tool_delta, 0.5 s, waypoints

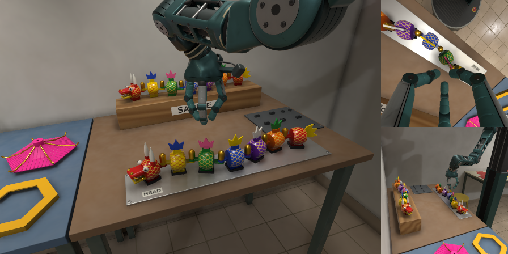R 24 246 511, -1 99 -11, -93 -6 -37, 22, tips 0 -19 152, 17 10 152, -17 10 152. Base. Camera 1187, -2 47 88, 100 5 0

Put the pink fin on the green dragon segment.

R471500453500500500500i500501500m499500500 B500500500
